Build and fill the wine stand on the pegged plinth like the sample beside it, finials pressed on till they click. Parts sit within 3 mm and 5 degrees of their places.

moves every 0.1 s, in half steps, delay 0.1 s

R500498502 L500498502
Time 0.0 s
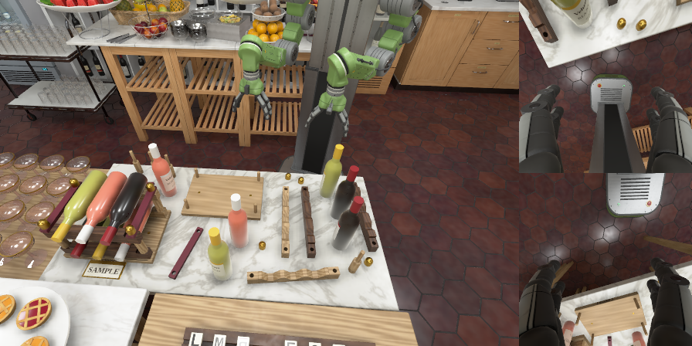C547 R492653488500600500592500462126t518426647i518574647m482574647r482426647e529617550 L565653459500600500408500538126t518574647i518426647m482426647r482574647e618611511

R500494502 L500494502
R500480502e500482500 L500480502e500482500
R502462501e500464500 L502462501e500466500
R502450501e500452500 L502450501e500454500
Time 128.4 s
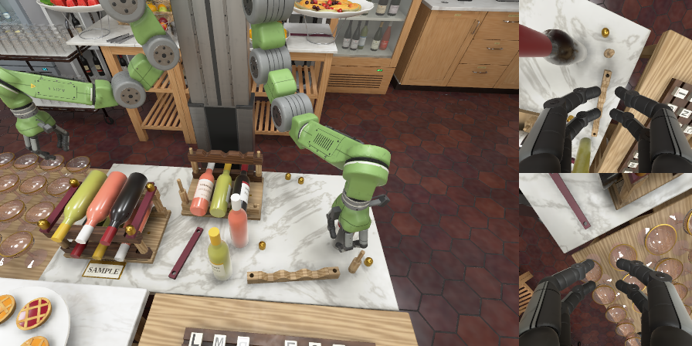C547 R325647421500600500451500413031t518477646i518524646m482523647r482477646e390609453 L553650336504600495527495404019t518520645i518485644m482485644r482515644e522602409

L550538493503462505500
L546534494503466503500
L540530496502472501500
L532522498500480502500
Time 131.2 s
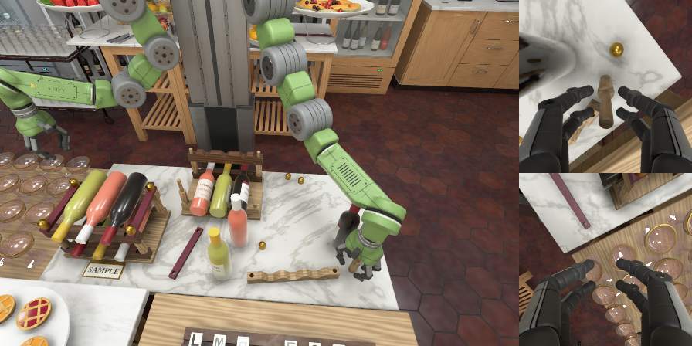C547 R325647421500600500451500413031t518477646i518524646m482523647r482477646e390609453 L568684334500600500561500421033t518524646i518476646m482476646r482524646e532601400

Lt500489496i500516494m500516494r500484494
Lt500504502i500493503m500490504r500510504
Lt500504502i500495502m500497503r500503503
Lt500496500i500507499m500502501r500498501
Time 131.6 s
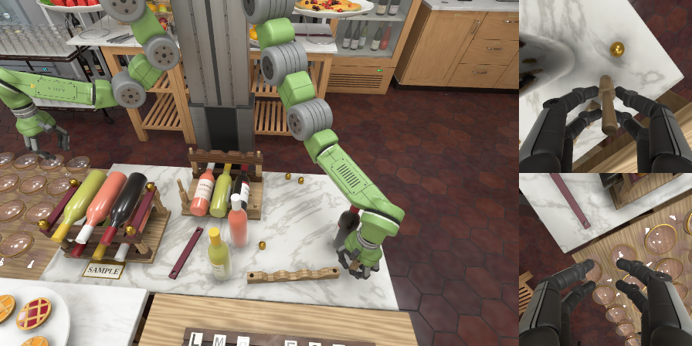C547 R325647421500600500451500413031t518477646i518524646m482523647r482477646e390609453 L567685334500600500561500421020t518519645i518483645m482489643r482511643e532601400

Lt500479492i500530486m500528487r500472487
Lt500466481i500546470m500543470r500457470
Lt500468482m500535475r500465475
Lt500472486i500537478m500527483r500473483
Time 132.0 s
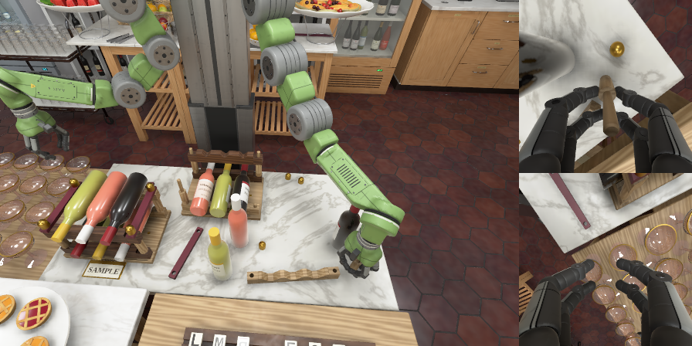C547 R325647421500600500451500413031t518477646i518524646m482523647r482477646e390609453 L568685334500600500561500421017t518518646i518485645m482495642r482505642e532602400

Lt500477490i500533483m500522488r500478488
Lt500479491i500530485m500519490r500481490
Lt500481492i500527487m500517491r500483491
L500496502t500484494i500522490m500512494r500488494
L500486502t500486495i500520492m500510496r500490496
L499472502t500487496i500518494m500508497r500492497
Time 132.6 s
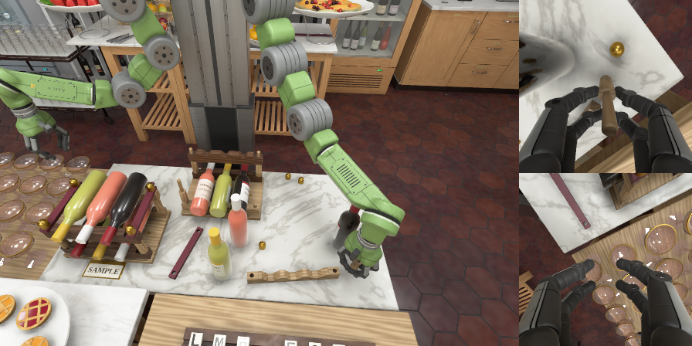C547 R325647421500600500451500413031t518477646i518524646m482523647r482477646e390609453 L568685334500600500561500421018t518518646i518485645m482495642r482505642e532601400

L499448502500498500500t500489496i500516494m500506497r500494497
L498422500t500491496i500513495m500504498r500496498
L498402500500496500500t500493498i500510497m500501500r500499500
L495392503500494500500t500495499i500507498m500498501r500502501
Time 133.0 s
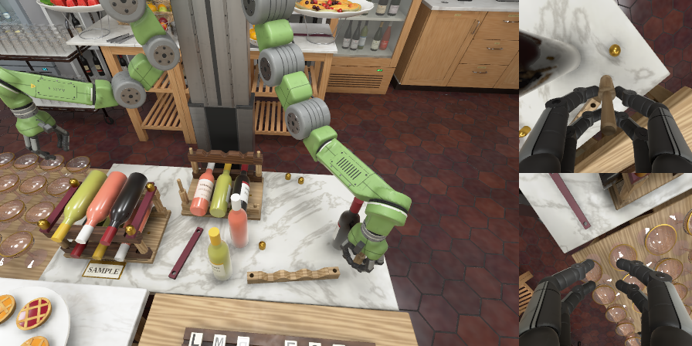C547 R325647421500600500451500413031t518477646i518524646m482523647r482477646e390609453 L567673334500600499562499422019t518519646i518484646m482494643r482506643e531602402

L475398517502492500500t500496499i500506498m500498501r500502501
L452412531502492501500i500505499m500497501r500503501
L429440547502492501500t500497499i500504499m500496501r500504501
L415464557500492502500i500503499m500496501r500504501
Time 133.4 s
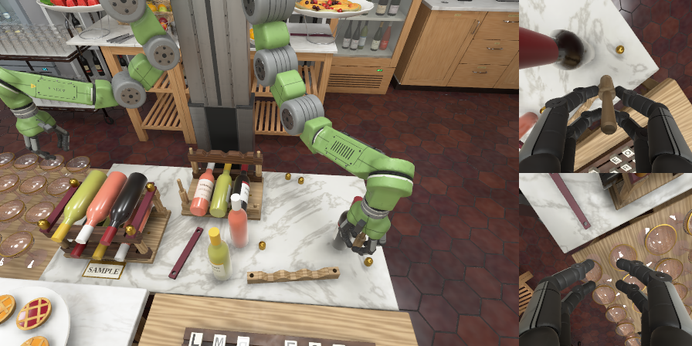C547 R325647421500600500451500413031t518477646i518524646m482523647r482477646e390609453 L561654338501600499566499425020t518519647i518483647m482491644r482509644e528602406

L407484563502490501500t500498499i500503499m500496501r500504501
L405494563502490501500
L405500563502490501500t500496499i500506498m500501500r500499500
L405502563502492501500t500493498i500510496m500506498r500494498
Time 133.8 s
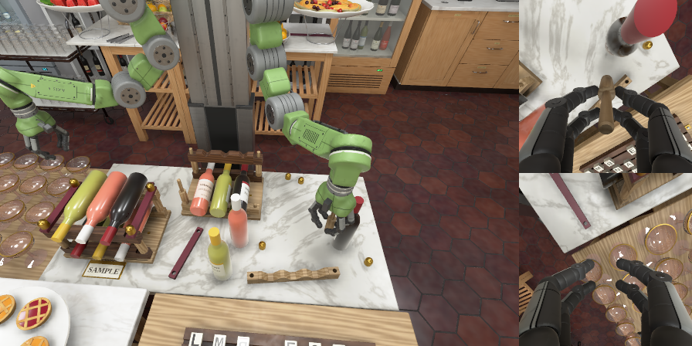C547 R324647421500600500451500413031t518477646i518524646m482523647r482477646e390609453 L542650350501600499571499430021t518520647i518483647m482487645r482513645e518607419

L405502563502492501500t500490497i500515494m500511496r500489496
L405502563500490502500t500491497i500514495m500508497r500492497
Re500502500 L405502563500490502500t500492497i500511496m500503499r500497499e469502572
L405502565502490501500t500494498i500508498m500499501r500501501
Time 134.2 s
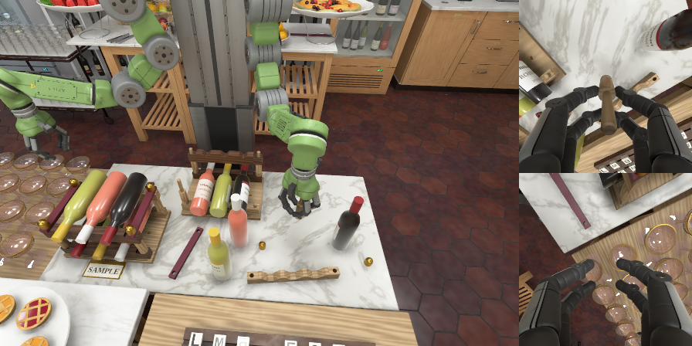C547 R325648421500600500451500413031t518477646i518524646m482523647r482477646e390609453 L523650362501600499576499435019t518519647i518484646m482494643r482506643e509611433

L407502563502492501500t500496498i500506498m500497501r500503501
L407508563502492501500t500497499i500505499m500496502r500503502
L411522562500492502500i500504498r500504501e495510561
L418538558500492502500t500497500i500504499m500497501r500503501e502516555
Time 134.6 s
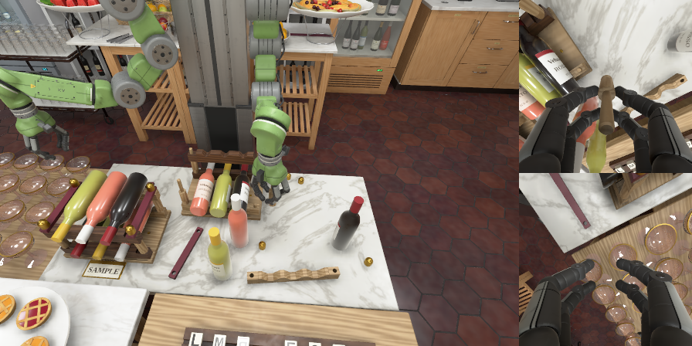C547 R324648421500600500451500413031t518477646i518524646m482523647r482477646e390609453 L503651375501600499579499439020t518519646i518483647m482491645r482509645e504612447

L439552544500494502500i500503499r500503501e504520540
L460558529500496502500t500498499m500498500
L479552516500496502500t500498499
L491538506i500503499r500501500
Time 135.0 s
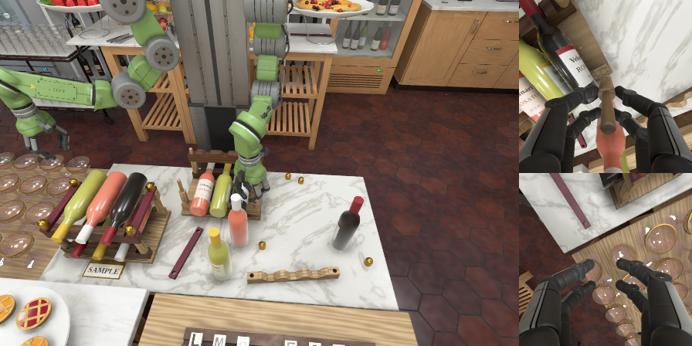C547 R324648421500600500451500413031t518477646i518524646m482523647r482477646e390610453 L491662383501600500582499443021t518519647i518483647m482488645r482512646e505616456

L499520502
L500506502500500500500t500496499i500505499m500501500r500499500
Li500506498m500502500r500497499
Lt500495499i500507498m500503499
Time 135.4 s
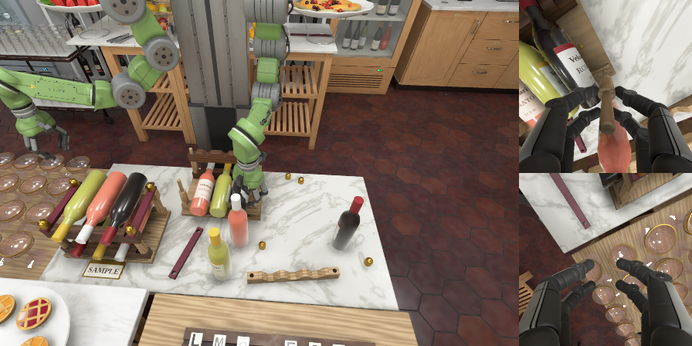C547 R324648421500600500451500413031t518477646i518524646m482523647r482477646e390609453 L491665383501600500582499443020t518519647i518483647m482488645r482512646e505618457

Lt500496499i500506498m500502499
Lt500497499i500505498m500499500r500501500
L504500501i500504499
Lt500498499m500498501r500502501
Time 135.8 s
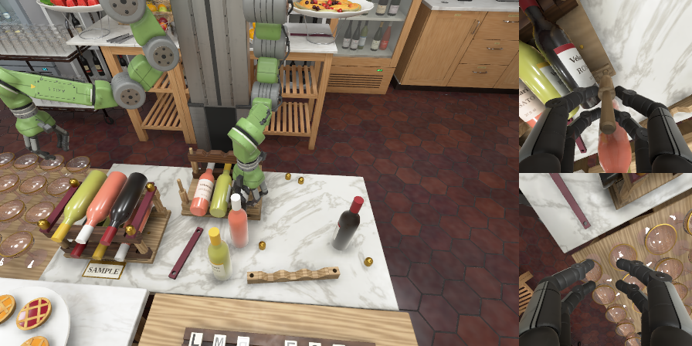C547 R324647421500600500451500413031t518477646i518524646m482523647r482477646e390609453 L491665383501600500582499443020t518519647i518483647m482489645r482511645e505618457

Li500503499m500498501r500502501
hold
Li500503499
Lm500499500r500501500
L503500505
L504502509
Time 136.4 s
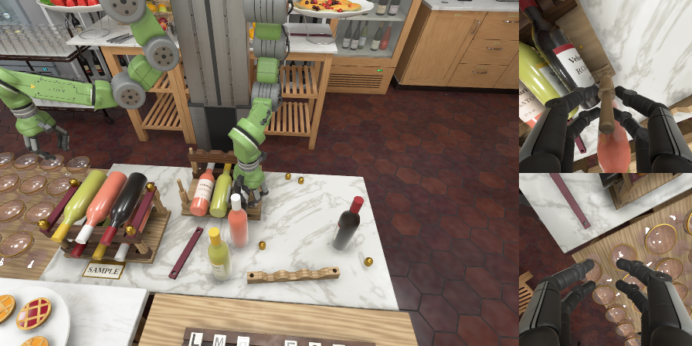C547 R324648421500600500451500413031t518477646i518524646m482523647r482477646e390609453 L491666383501600500582499443021t518519647i518483647m482487646r482513646e505618457

L507506513t500497499i500505498m500502499r500498499
L508506515500500502500t500496499i500507498m500503499r500497499
L507506513t500495499i500508498m500504499r500496499
L504506509m500504499r500496499
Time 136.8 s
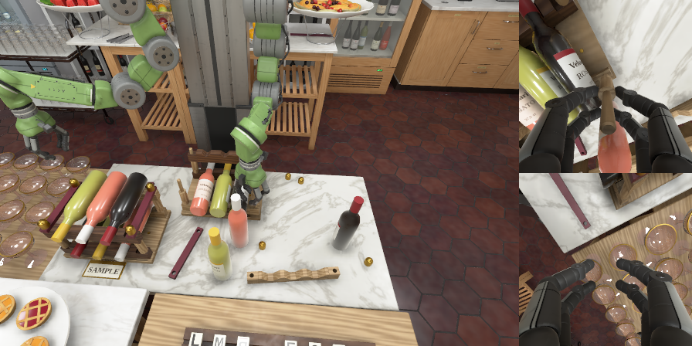C547 R324648421500600500451500413031t518477646i518524646m482523647r482477646e390609453 L492667385500600500582500443020t518519647i518483646m482489645r482511645e506618459

L501506504i500507498m500502500r500498500
L500506502t500496498i500505498m500499500r500501500
L502506500t500497499m500497501r500503501
L502508501i500504499
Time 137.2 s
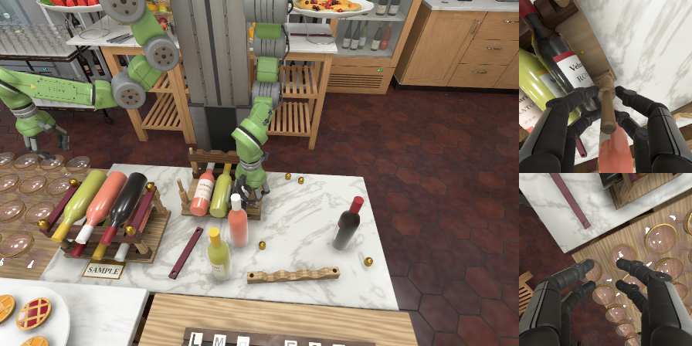C547 R324647421500600500451500413031t518477646i518524646m482523647r482477646e390609453 L492668386500600500582500443020t518519647i518483647m482491645r482509645e506618460

L502510501i500503499m500497501r500503501
L500512502t500498499
L500514502i500503499
L500514502
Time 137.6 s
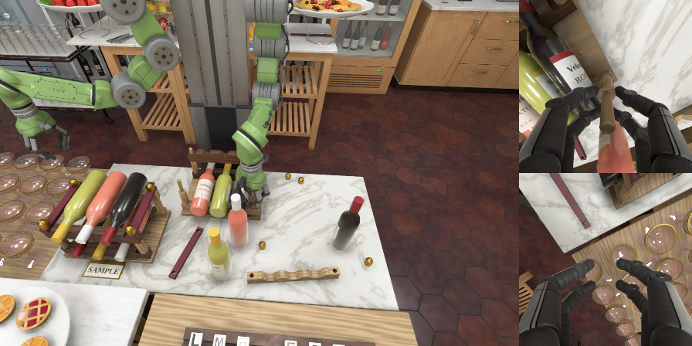C547 R324647421500600500451500413031t518477646i518524646m482523647r482477646e390609453 L492670386500600500582500443021t518520647i518483647m482488646r482512646e506619460

L502510501
Lt500495499i500506498m500502499r500498499
Lt500494498i500507497m500504498r500496498
Lt500494498i500508497m500505498r500495498
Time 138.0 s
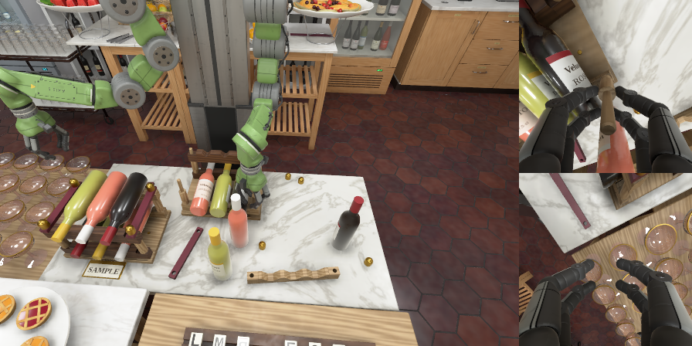C547 R324648421500600500451500413031t518477646i518524646m482523647r482477646e390609453 L492672386500600500582500443020t518519647i518483647m482488645r482512646e506619461

Lm500503499r500497499
Lt500498499i500504499m500500501r500500501
Lt500501500i500500501m500498501r500502501
Lt500501500i500499500m500497501r500503501
Lt500502500i500498500m500496500r500504500
Lt500502500i500498499m500496500r500504500
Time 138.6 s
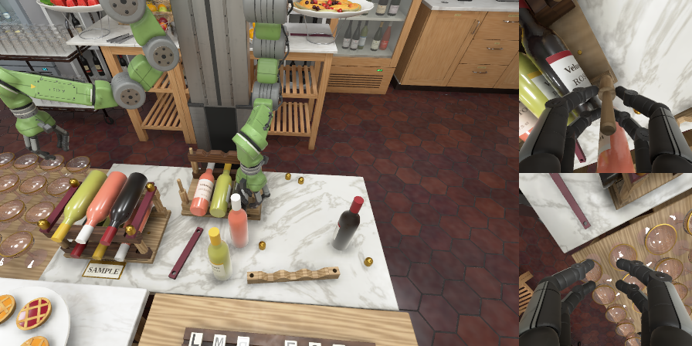C547 R324648421500600500451500413031t518477646i518524646m482523647r482477646e390609453 L492672386500600500582500443022t518520646i518482647m482489645r482511645e506619461

Lt500503500i500497500m500496500r500504500
Lt500503500i500495500m500491501r500509501
Lt500501500m500491501r500509501
hold
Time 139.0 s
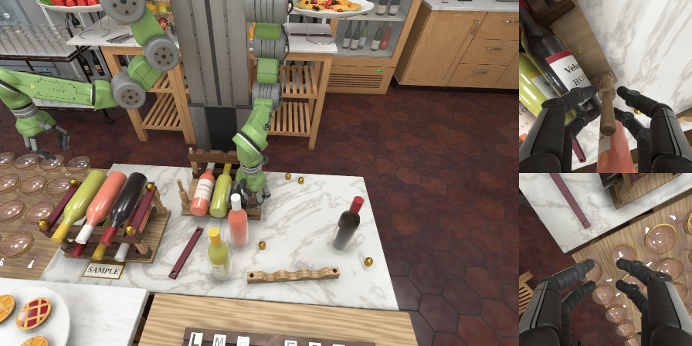C547 R324647421500600500451500413031t518477646i518524646m482523647r482477646e390609453 L492672386500600500582500443028t518523646i518479646m482484645r482516645e506619461

Lm500496501r500504501
hold
hold
Lm500499500
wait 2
L500484502
L500468502
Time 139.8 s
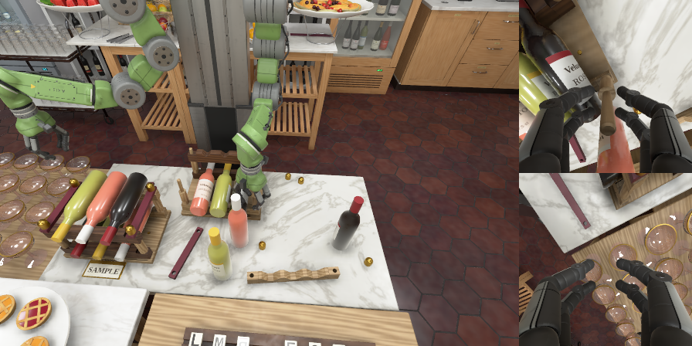C547 R324648421500600500451500413031t518477646i518524646m482523647r482477646e390609453 L492672386500600500582500443031t518524647i518477647m482477647r482523647e506619461

L500450502
L502438501t500502500i500498500m500498500r500502500
L502426501500504500500
L503422497500508500500r500502500
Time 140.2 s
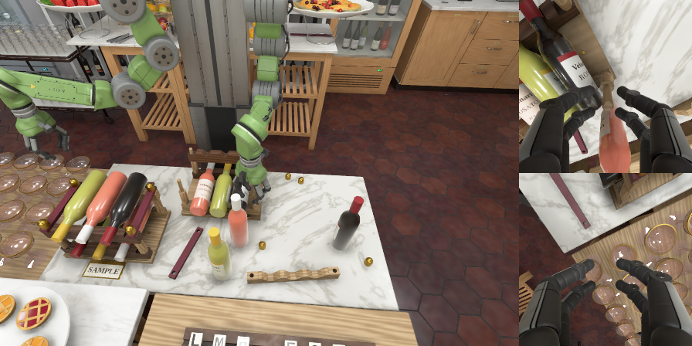C547 R324648421500600500451500413031t518477646i518524646m482523647r482477646e390609453 L492663386500600500582500443032t518524647i518476647m482476647r482523647e506617460

L513422478500516500500
L526426454500522500500
L539438432500528500500
L546456420500530500500
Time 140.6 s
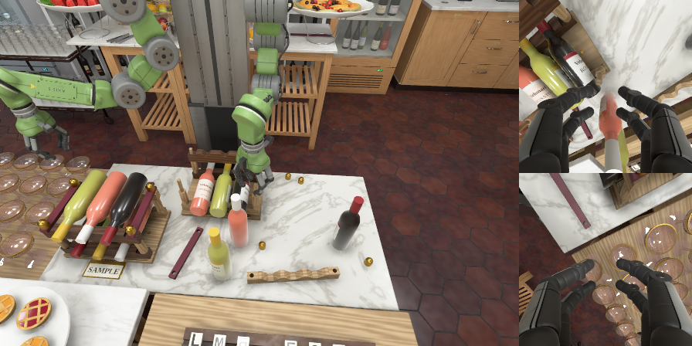C547 R324647421500600500451500413031t518477646i518524646m482523647r482477646e390609453 L495647381500600500576500435035t518525647i518475647m482475647r482525647e504609454

Re500502500 L550484413500532500500e500448428
L552512412500534498500
L549536417498534499500
L546554422498536499500
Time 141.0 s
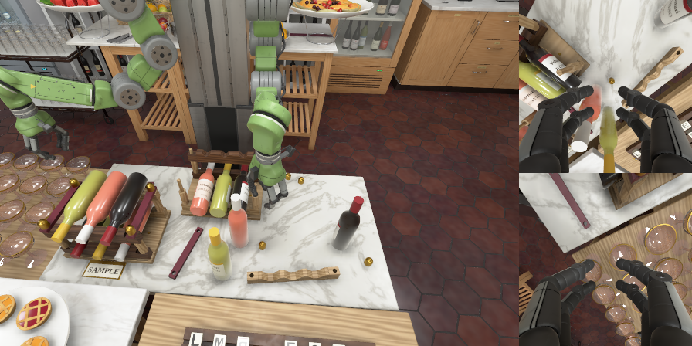C547 R324647421500600500451500413031t518477646i518524646m482523647r482477646e390609453 L505643364500600501560501420035t518525647i518475647m482475647r482525647e504600438

L545562427498536500500
L544570429496536501500
L542572431496534499500
L539576434496532499500
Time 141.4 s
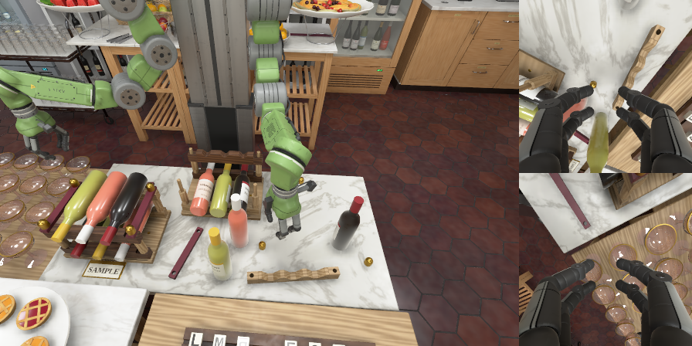C547 R324647421500600500451500413031t518477646i518524646m482523647r482477646e390610453 L514655348499600501538502407035t518525647i518475647m482475647r482525647e507602424

L536580437496532499500
Re502492501 L533582444496530499500e509510469
L526578456496524499500e513510453
L517570471498518500500e509506463
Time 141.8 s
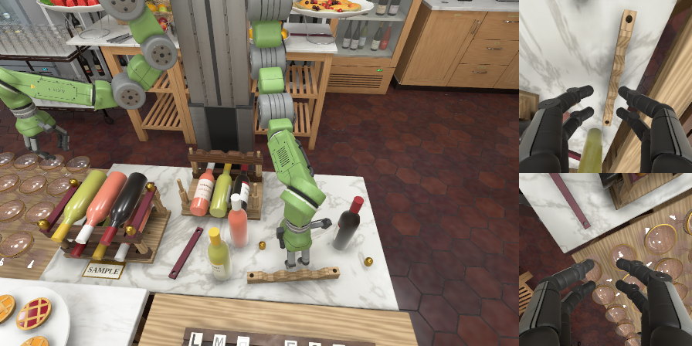C547 R324648421500600500451500413031t518477646i518524646m482523647r482477646e390609453 L522671335500600501516501401035t518525647i518475647m482475647r482525647e510603411

L509554485498512500500e505506478
L503538495498508500500
L500520500498504499500
hold
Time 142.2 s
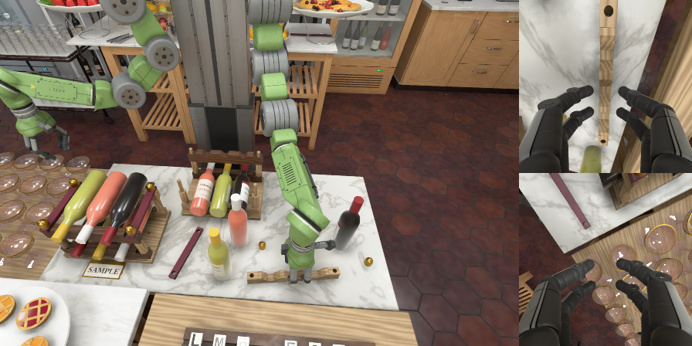C547 R325647421500600500451500413031t518477646i518524646m482523647r482477646e390609453 L524682331500600501506501400035t518525647i518475647m482475647r482525647e512604405

hold
hold
hold
hold
L500526502
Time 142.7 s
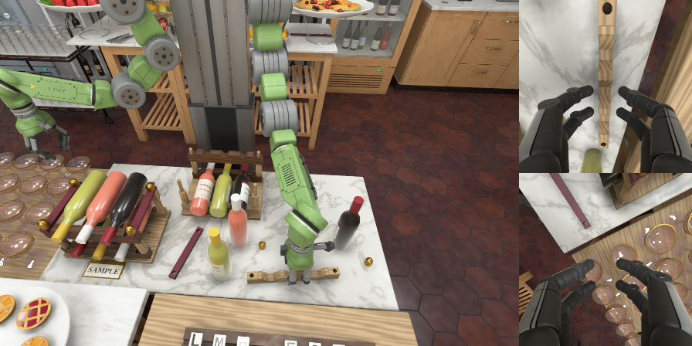C547 R325647421500600500451500413031t518477646i518524646m482523647r482477646e390609453 L524683331500600500505500400035t518525647i518475647m482475647r482525647e512604406

L499552502t500497500i500503500m500503500r500497500
L499556502t500496499i500506498m500506498r500493498
L500538502498502500500t500486495i500521493m500521493r500478492
L500520502t500496499i500505499m500505499r500494498
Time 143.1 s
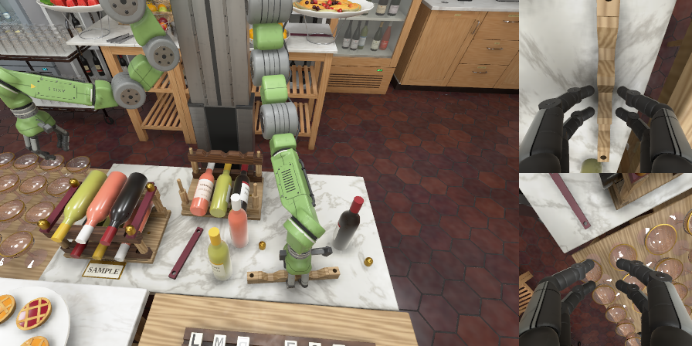C547 R325647421500600500451500413031t518477646i518524646m482523647r482477646e390609453 L524691331500600500505500400030t518523646i518477646m482477646r482523647e512605404

Lt500503502i500496502m500496502r500505502
Lt500505503i500494503m500494503r500506503
Lt500498500i500504500m500504500r500496500
Lt500482493i500526490m500526490r500474490
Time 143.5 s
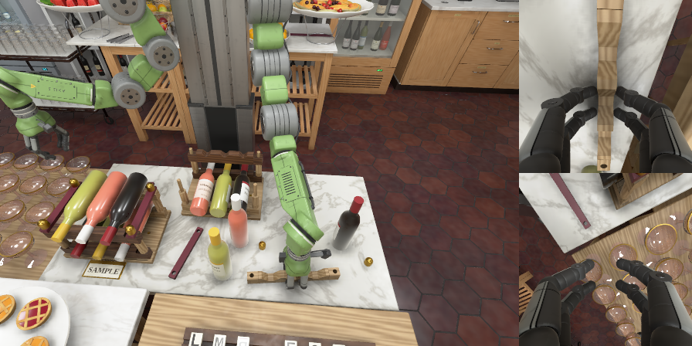C547 R324648421500600500451500413031t518477646i518524646m482523647r482477646e390609453 L524694331500600500505500400027t518522647i518479646m482479646r482521646e512606403

Lt500470485i500541477m500541477r500459477
Lt500497499i500505498m500506498r500494498
Lt500485494i500522490m500522490r500477490
Lt500474487i500537479m500537479r500462478
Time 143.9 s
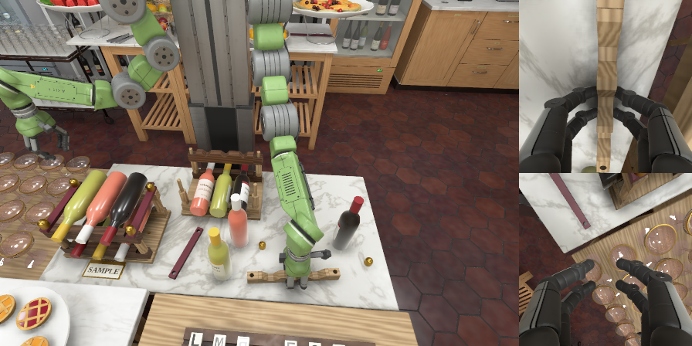C547 R325647421500600500451500413031t518477646i518524646m482523647r482477646e390609453 L524694331500600500505500400018t518518645i518483645m482483646r482517646e512606403

Lt500469483i500542473m500542473r500457472
Lm500542473r500458473
Lt500471484
hold
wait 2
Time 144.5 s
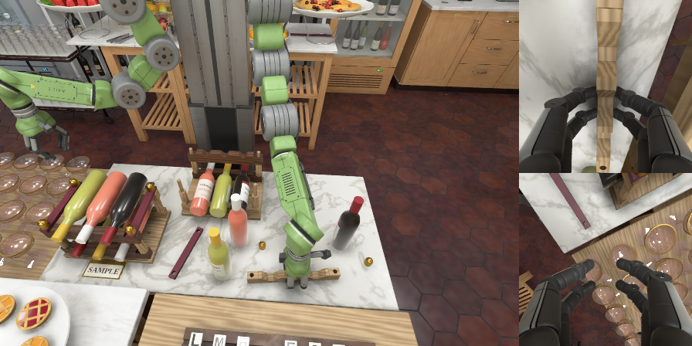C547 R325647421500600500451500413031t518477646i518524646m482523647r482477646e390609453 L524694331500600500505500400017t518517645i518484645m482483645r482516645e512606403

hold
hold
L500496502
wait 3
L501486504
L501470504
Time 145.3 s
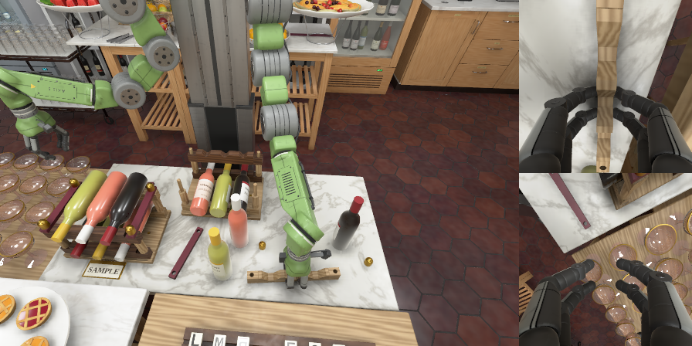C547 R325647421500600500451500413031t518477646i518524646m482523647r482477646e390609453 L524694331500600500505500400017t518517645i518484645m482483645r482516645e512606404

L500444502
L500418500
L500396500
L500386502
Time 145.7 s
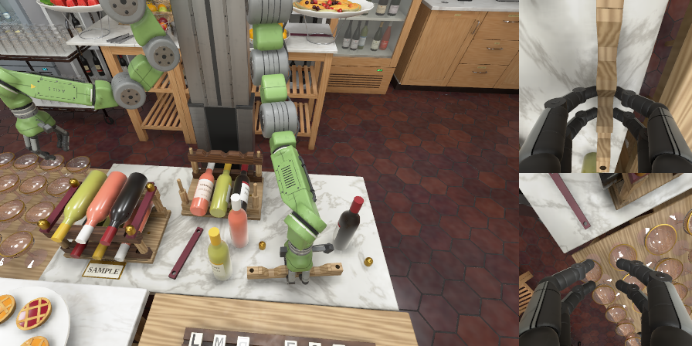C547 R325647421500600500451500413031t518477646i518524646m482523647r482477646e390609453 L524684331500600499505499400017t518517645i518484645m482483645r482516645e512605406

L500380502
L500380502
L500380500
L500382500502500501500
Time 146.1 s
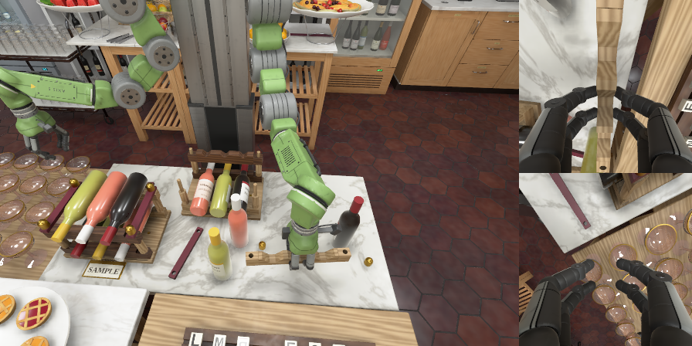C547 R325647421500600500451500413031t518477646i518524646m482523647r482477646e390609453 L524660331500600499505499400017t518517645i518484645m482483645r482516645e511599408

L500380500
L496382501
L484384500502502500500
L469388500
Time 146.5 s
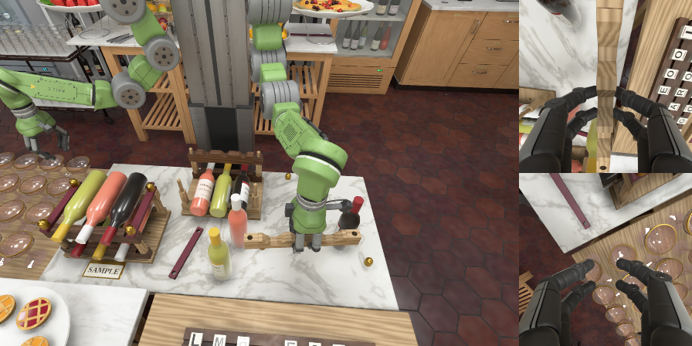C547 R325647421500600500451500413031t518477646i518524646m482523647r482477646e390609453 L524639331500600499505499400017t518517645i518484645m482483645r482516645e512589406

L444402498502504500500
L420422495e468440489
Re500498500 L400446495e460452489
L389466493500502500500e456472489
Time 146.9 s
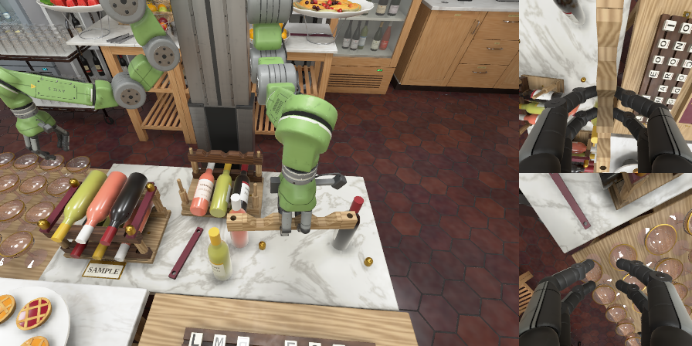C547 R325647421500600500451500413031t518477646i518524646m482523647r482477646e390609453 L513617330500600500503500400017t518517645i518484645m482483645r482516645e508577404

L385484494500504502500e453490485
L385488494500504502500e452492483
L386492498e451486488
L387496504500502500500e450490492
